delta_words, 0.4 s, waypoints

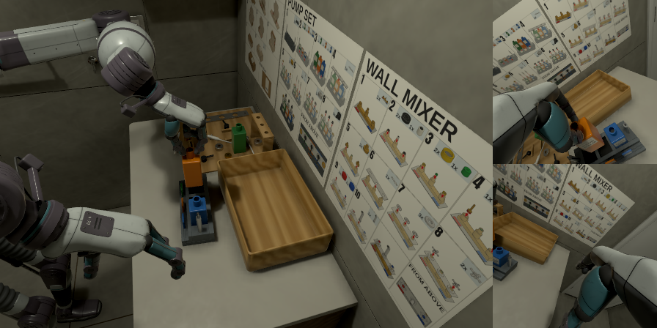R -183 501 264, 1 100 0, 99 -1 12, 119, tips 21 -14 152, 30 130 154, 6 130 154. L -140 554 639, 0 100 -1, -98 0 -18, 8, tips 22 -38 153, 24 -75 154, 9 -56 78. Camera 1711, 2 69 72, 100 -2 0

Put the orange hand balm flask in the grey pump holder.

R right 0t500500500i500500500m500500500 L right 1 down 76 tipaway 0 close 8t503478493i503521492m500500500
